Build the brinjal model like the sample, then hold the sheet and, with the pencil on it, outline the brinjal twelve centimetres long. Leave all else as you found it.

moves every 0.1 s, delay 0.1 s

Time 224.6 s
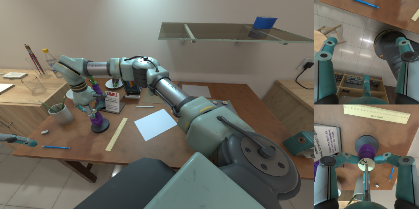C543 R420607352500600500442500419039t500472632i524514632m476513632e491549348 L387582284500600500575500566142t500582647i571459647m429459647e369530216 E459543

Rm498501500
Rm499501500
Rm499501500
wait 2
R502488499
R503476499
R507458500
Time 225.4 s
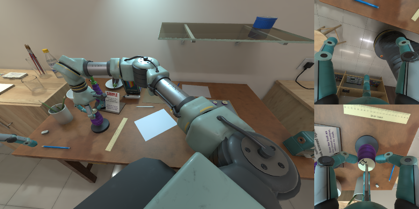C543 R420606352500600500442500419045t500469632i526515632m473515632e491548348 L387582284500600500575500566142t500582647i571459647m429459647e369530216 E459543

R513445500
R523438501
R533437501
R545444501
R555453502
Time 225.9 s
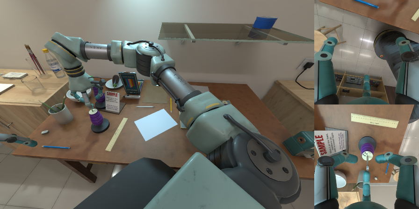C543 R425587352499600500442500419045t500469632i526515632m473515632e496536349 L387582284500600500575500566142t500582647i571459647m429459647e369530216 E459543

R564464502
R569474502
R573482502
R574487502
R574491502500500499500
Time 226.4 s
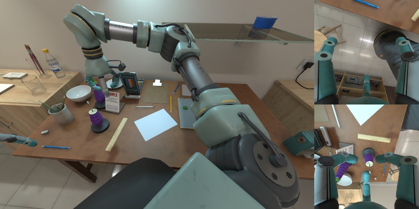C543 R449573353499600500442500418045t500469632i526515632m473515632e519527355 L387582284500600500575500566142t500582647i571459647m429459647e369530216 E459543

R574493502
R574498503
R574504504
R572513505
R569521506
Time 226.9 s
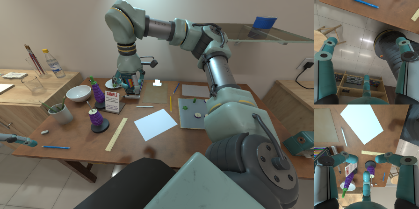C543 R478571354499600501442500419045t500469632i526515632m473515632e547528357 L387582284500600500575500566142t500582647i571459647m429459647e369530216 E459543

R567528506
R566532507
R565533507
R564534507
R564534506
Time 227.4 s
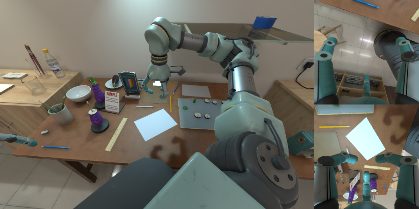C543 R504582357499600500442500418045t500469632i526515632m473515632e573537352 L387582284500600500575500566142t500582647i571459647m429459647e369530216 E459543

R564535506
R564535507
R564535508
R563536509
R562536511
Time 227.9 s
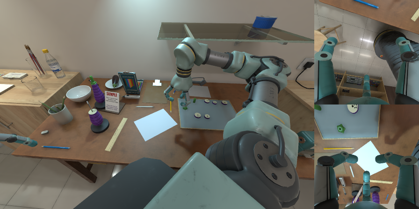C543 R529596361499600500442500418045t500469632i526515632m473515632e596548340 L387582284500600500575500566142t500582647i571459647m429459647e369530216 E459543

R560538513
R559539515
R555541516e523513470
R550542515
R536539511
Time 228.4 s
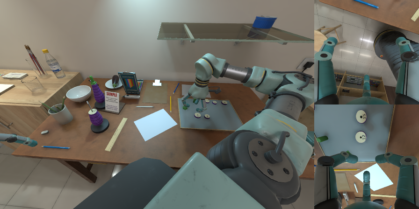C543 R552612366500600500442500418045t500469632i527515632m473515632e610554325 L387582284500600500575500566142t500582647i571459647m429459647e368530216 E459543

R523533507
R511522503
R504511500
hold
hold
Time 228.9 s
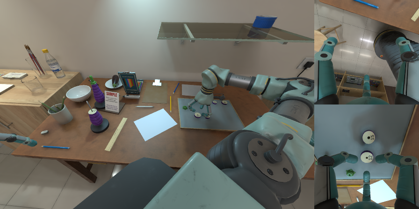C543 R562624370500600500442500418045t500469632i527515632m473515632e613556321 L387582284500600500575500566142t500582647i571459647m429459647e368530216 E459543

hold
hold
hold
R499498499
R498498498
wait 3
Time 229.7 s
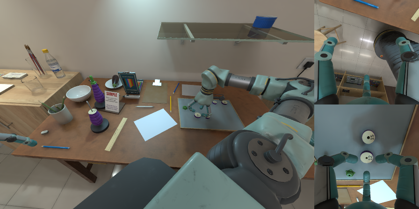C543 R562624370500600500442500419045t500469632i527515632m473515632e613556321 L387582284500600500575500566142t500582647i571459647m429459647e368530216 E459543

R499505499
R498512499
R498519499
R499520499
R499518499
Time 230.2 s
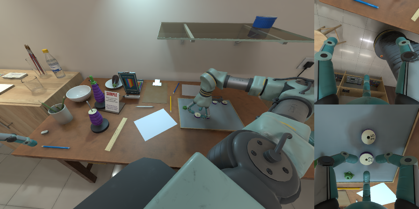C543 R561628370500600500442500419045t500469632i527515632m473515632e612556322 L387582284500600500575500566142t500582647i571459647m429459647e368530216 E459543

R500513499500500500500
R500508498
hold
hold
Rt500502500i497498500m503498500
Rt500510501i490495501m510494501
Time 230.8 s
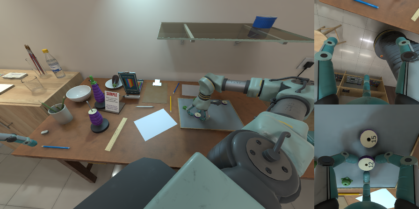C543 R561633370500600500442500418045t500469632i527515632m473515632e611556323 L387582284500600500575500566142t500582647i571459647m429459647e368530216 E459543

Rt500511501
Rt500501500i499500500m501500500
Rt500501497i498499497m502499497
Rt500503496i495497495m505497495
Rm506497496
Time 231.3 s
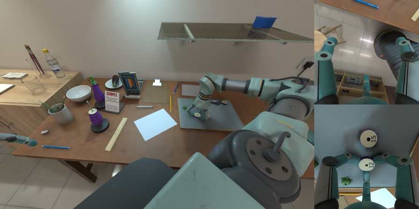C543 R561633370500600500442500419035t500475633i522513632m478513632e611556323 L387582284500600500575500566142t500582647i571459647m429459647e369530217 E459543

hold
Rm505497498
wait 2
R500493499
R500486499
R500474499
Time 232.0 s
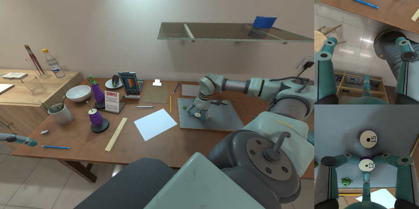C543 R561632369500600500442500419034t500475632i522512631m478512631e611556323 L387582284500600500575500566142t500582647i571459647m429459647e368530216 E459543

R497463498
R486453495
R472448492
R456449488
R446452485
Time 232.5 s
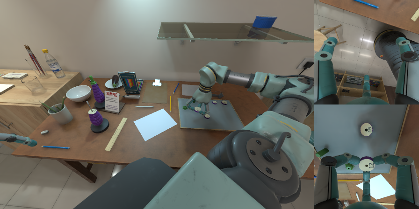C543 R556617368500600500442500419034t500475632i522512631m478512631e611555323 L387582284500600500575500566142t500582647i571459647m429459647e368530216 E459543

R440456484
R438458483
R437458484
R437459484e452479540
R436459485e448474539
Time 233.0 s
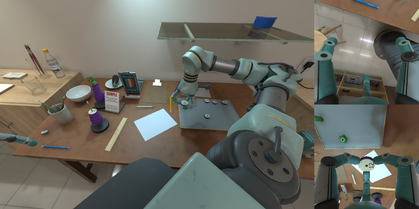C543 R533601363500600500442500419034t500475632i522512631m478512631e600551336 L387582284500600500575500566142t500582647i571459647m429459647e369530216 E459543

R436459486
R436459487
R436459488
R435460489
R434461490
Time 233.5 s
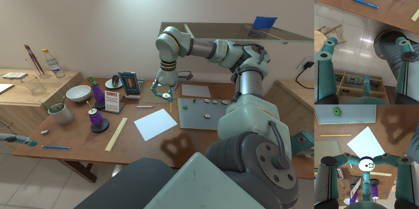C543 R508585358500600500442500419034t500475632i522512631m478512631e579540350 L387582284500600500575500566142t500582647i571459647m429459647e369530216 E459543

R433463490
R432465490
R430472490
R428480490
R426489490
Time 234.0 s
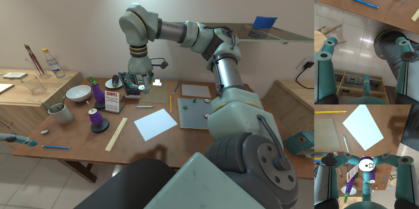C543 R481572355500600500442500419034t500475632i522512631m478512631e553529357 L387582284500600500575500566142t500582647i571459647m429459647e369529216 E459543

R425497491
R425502493
R425505494
R425507496
R425508497
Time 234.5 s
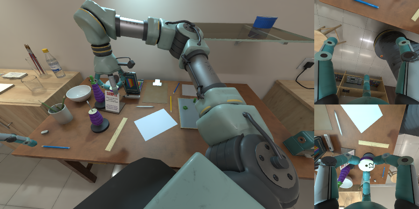C543 R452572352501600499442500418034t500475632i522512631m478512631e524526356 L387582284500600500575500566142t500582647i571459647m429459647e369529216 E459543

R427510498
R430512498
R442516498
R457520498
R475524499
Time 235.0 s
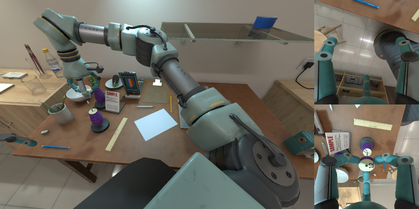C543 R425577352501600499442500418034t500475632i522512631m478512631e496527347 L387582284500600500575500566142t500582647i571459647m429459647e369529216 E459543

R488524500
R496518500
R500510500
hold
hold
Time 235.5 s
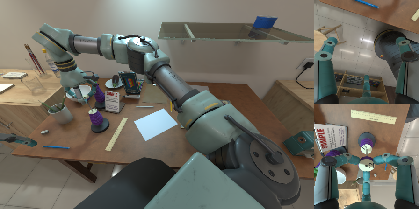C543 R419584352500600500442500418034t500475632i522512631m478512631e489533344 L387582284500600500575500566142t500582647i571459647m429459647e369529216 E459543

hold
hold
hold
R502499500
R503500500
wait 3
R502501499
R502503499
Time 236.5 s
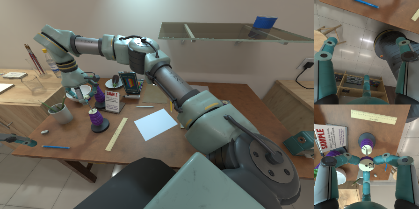C543 R420585352500600500442500418034t500475632i522512631m478512631e490533345 L387582284500600500575500566142t500582647i571459647m429459647e369529216 E459543

R502507499
R502509500
R502515500
R502520500
R502531499
